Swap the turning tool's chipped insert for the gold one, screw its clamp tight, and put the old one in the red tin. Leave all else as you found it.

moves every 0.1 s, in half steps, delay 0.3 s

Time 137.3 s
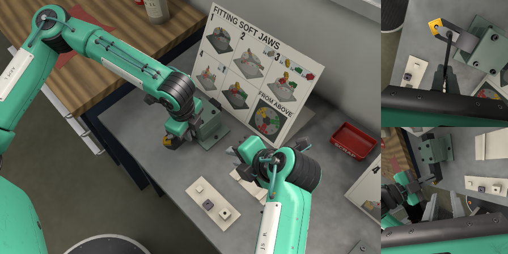C557 R504679339453571553547571447024e496650223 L474703369502600502558498581005e394635416

L462500469496544505500
L460498473496544505500
L456498475496544505500
L455498477496542505500
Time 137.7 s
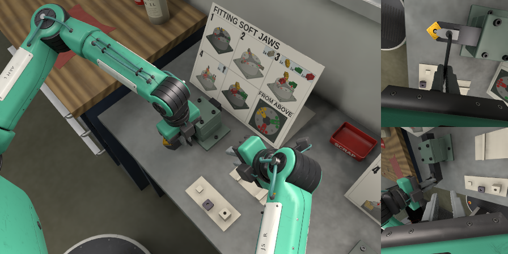C557 R504679339453571553547571447024e496649223 L471703366502600501579497561005e393635417

L453498481499544506500
L452498483499544506500
L453498488498536507500e492504506
L454498489498528507500e492504506
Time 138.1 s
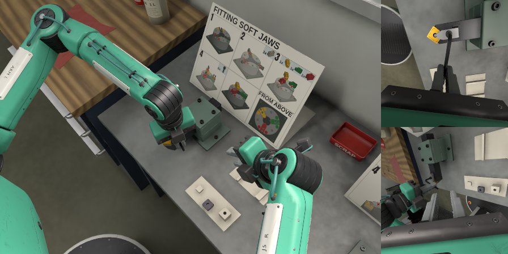C557 R504679339453571553547571447024e496649223 L468704363503600501592497539006e391636418

L458498491498520507500
L457498493499514508500
L458498491499510508500
hold
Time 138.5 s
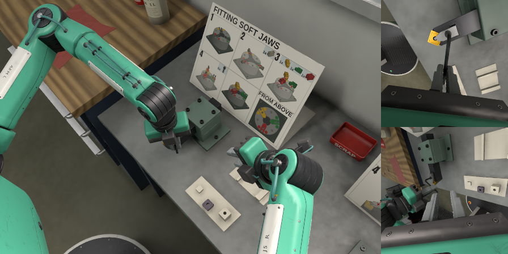C557 R505679338453570553547571447024e496649222 L464704362504600501599496514008e389637420

hold
hold
hold
hold
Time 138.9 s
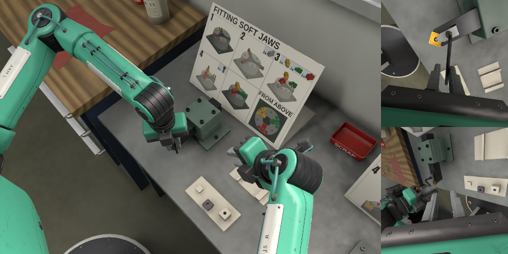C557 R504679339453571553547571447024e496649222 L463704362504600501599496511018e388637421

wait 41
L478498494499492508500
L491498494499480508500
L498498497498478507500
L500498500498478507500
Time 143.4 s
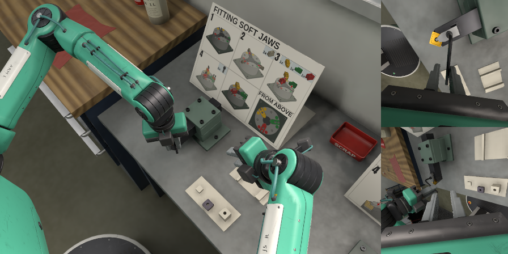C557 R504679339453570553547571447024e496649223 L463704362504600501599496511019e388637421

L505498504499480506500
L508500504500482503500
L507500502500488503500
hold
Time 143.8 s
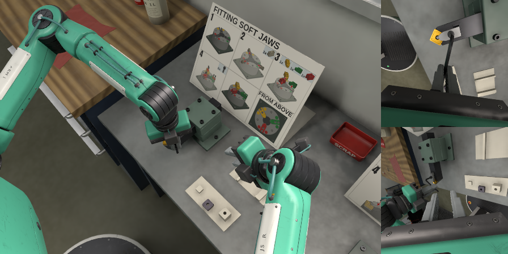C557 R504678339453571553547571447024e496649223 L465704362502600500597498525005e390637419

hold
hold
hold
R497498500
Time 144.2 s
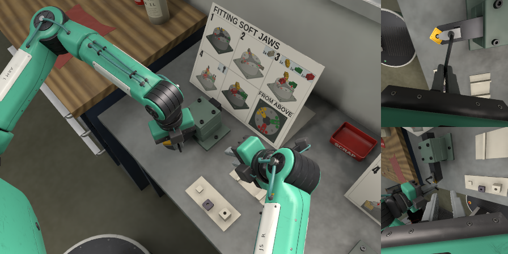C557 R504679339453571553547571447024e496650223 L466703363499600500594500535005e392638418

L500496500
L500494500
L497490500e500492497
L499484498499498498500
L506468495496488501500
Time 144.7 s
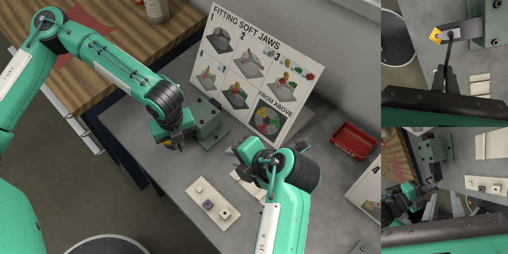C557 R504679339453571553547571447024e496650223 L466703363500600500594500535005e392638418

L515456494490476503500
L526466491481460504500
L532484486475448506500e512512496
L535496486473444508500e513518498
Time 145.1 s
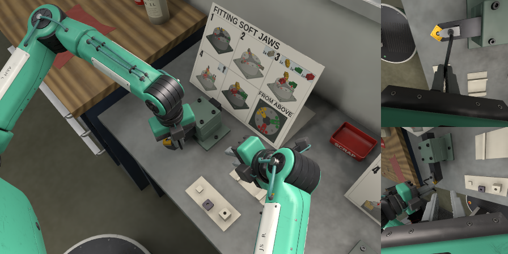C557 R504679339453571553547571447024e496650223 L467700363500600498592501538005e392636418

L536494485472442506500e510520500
L538494484472442506500e508520501
L538494487472444506500
L539492488474444505500
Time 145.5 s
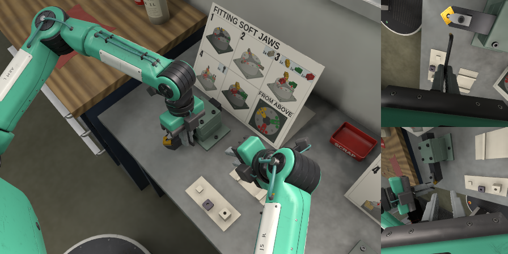C557 R504679339453571553547571447024e496650223 L475695360499598478570516570005e394637417

L540492487472442506500
L540492487472442506500e504514502
L542492489473444508500e501510502
L540492490473444508500e501510502
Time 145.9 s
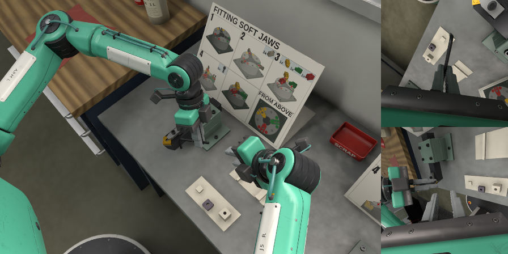C557 R504679339453571553547571447024e496650223 L484694357508591460534535587005e394641418

L542492489472444506500e500512503
L541492491474442505500e500510503
L541492491474442505500e500502500
L541492491472444506500e505498496
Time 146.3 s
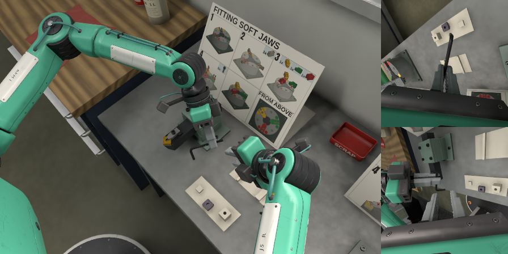C557 R504679339453571553547571447024e496650223 L492693355521584449498552585005e394643418

L540492493475448506500e505492494
L524494495485466504500e504492495
L506496498e503500498
Le504506499
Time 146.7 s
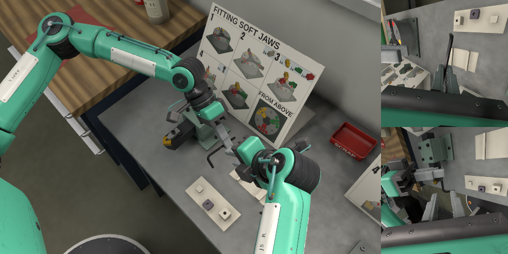C557 R504679339453571553547571447024e496650223 L502692353540574446463567564005e394643419

hold
hold
hold
R482524519
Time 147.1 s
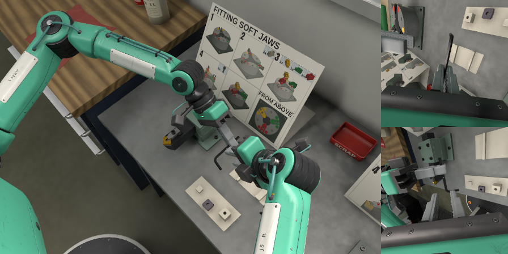C557 R504678339453571553547571447024e496650223 L505691353547571448453570553005e394641418

R466550535502498499500e503516528
R463554538e502516526
R472540529e502520523
R479526518e502516519
R488516511
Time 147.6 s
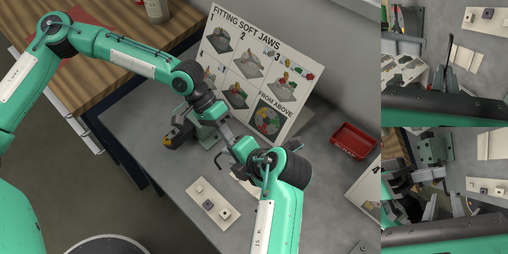C557 R500684343453571553547571448024e496651226 L505691353547571448453570553005e394641418

R492508506
R494504502
R496500501
hold
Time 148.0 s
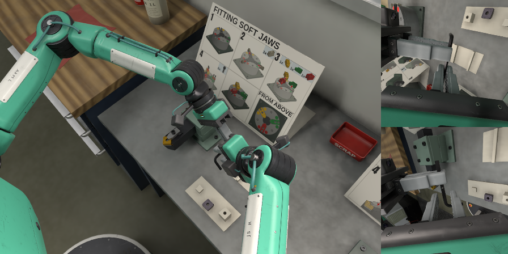C557 R496691348453571553548571448024e497654229 L505691353547571448453570553005e394642418

R499498498500500500476
hold
hold
hold
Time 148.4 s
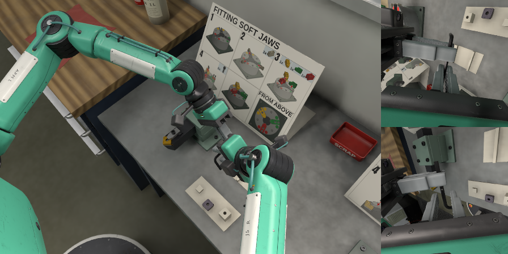C557 R495692348453571553548571448024e497654229 L505691353547571448453570553005e394642418

hold
hold
L497496500499500498519
hold
L497498500
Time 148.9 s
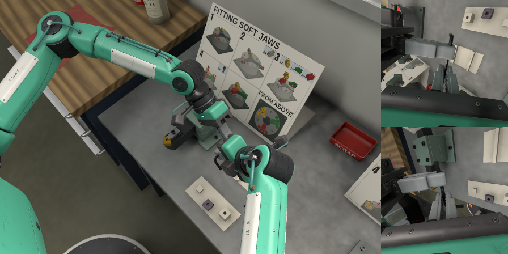C557 R496692348453571553548571448006e497654229 L505691353546571448453570553005e394642418

R497498500
L486482511
L464452535
R500502497501492494500 L439444549505500504536e442472526
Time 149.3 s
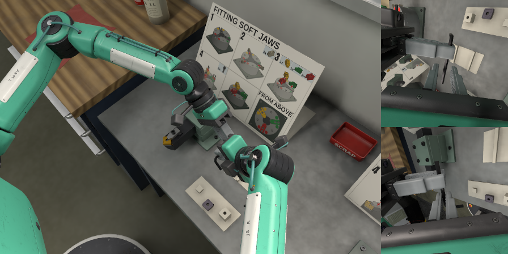C557 R496692348453571553548571448006e497654229 L505691353547571447453571553024e394642419

R506510495500480487500 L416464548512504509500e440466523
R511518492500472483500 L401486542517508512500e434468522
R516522491498468481500 L394500539521508514500
R516522491497468480500 L392504539522508516500
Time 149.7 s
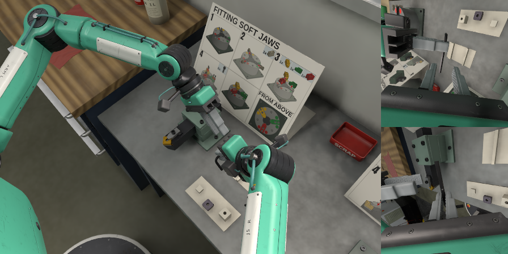C557 R496692348452572551552570450006e497654230 L496683361546573449452568555043e386638422

R514520492498468481500 L389504539523508518500
R516520491500468480500 L387506540523510518500e432482513
R516520491500468480500 L387506540522510516500
R517520490498468481500 L389504539522508516500
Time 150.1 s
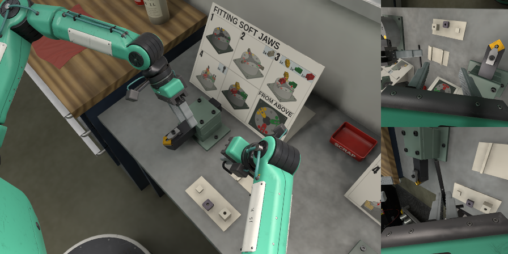C557 R500697346452579539571560464006e496655236 L473683370535584459449554567060e370632427

R516520491498468481500 L389504539523508518500
R517520490498468481500 L389504539523510518500e435498507
R517520490500468480500 L389504539523510518500e432502506
R518520491500468480500 L389504539523508518500e434510505
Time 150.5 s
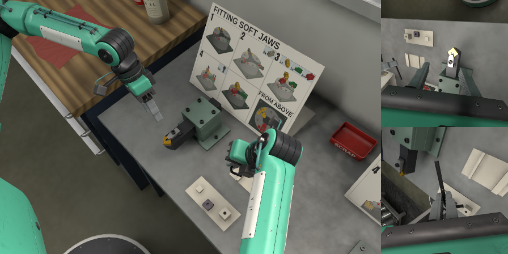C557 R503702345456586527585549483006e496655242 L449684378523593471448537577060e353630431

R518520491497468480500 L390502540523508518500e431516505
R518518491498468481500 L389502541522508516500e428522501
R518518491500468480500 L389502541522508516500
R518520491500468480500 L414502529518508514500
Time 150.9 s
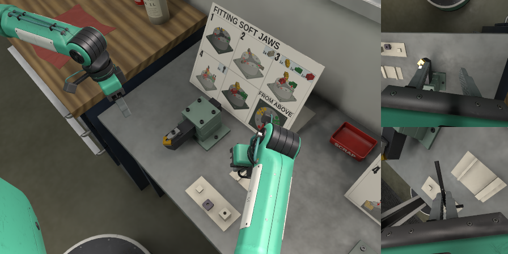C557 R508707343463592516593536505006e495655246 L426685387511598486450517585060e337631432

R518518491500468480500 L458500511
R521518492498468481500
R521520492498468481500 L500498497
R518518491498468481500 L499498498501500502500
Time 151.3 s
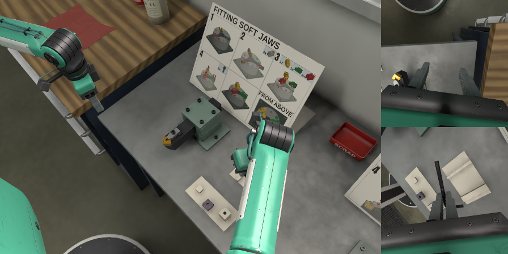C557 R512711342475596507593523528006e494654250 L406686395501600499454501589060e321638432

R514516492500468480500
R514516495500468480500
R514516495498468481500
R514536495499476486500
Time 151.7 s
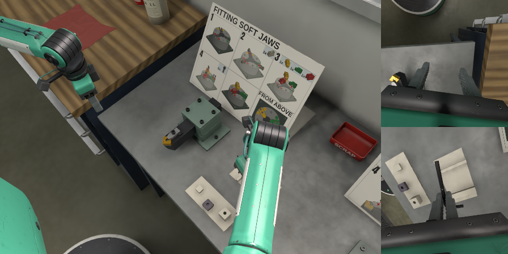C557 R516716341487599502586510549006e494654251 L406686395500600500454500589060e321638432

R512570493
R510582493500498497500e501538512
R505558496
R499526498
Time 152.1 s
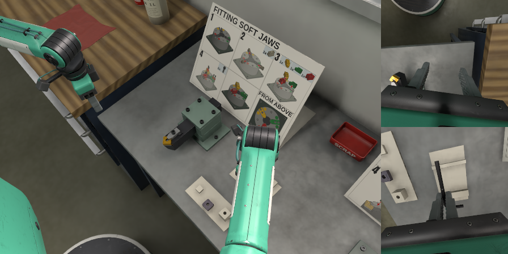C557 R519721340499600500576501565006e494655251 L406686395500600500454500589060e321638432

R498512497
hold
R500502497
R499500498501500502518
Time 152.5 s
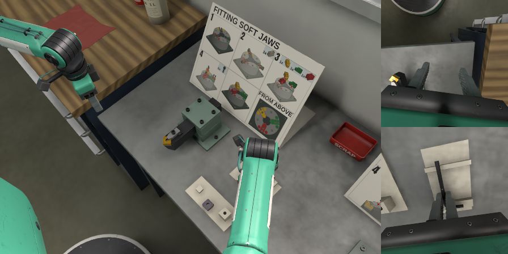C557 R520734340500600499575501566006e494660252 L406686395500600500454500589060e321638432

hold
hold
hold
R499476496
